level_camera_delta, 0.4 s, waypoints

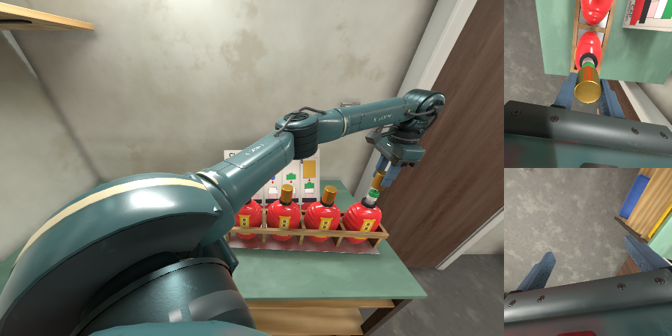R 455 248 -142, 0 100 0, -56 0 83, 110. L 385 293 404, 0 100 0, 12 0 99, 35. Base. Head 56 32. Camera 591, 0 54 84, 100 0 0

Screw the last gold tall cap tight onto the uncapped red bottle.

L500510501500500500495 B500500500
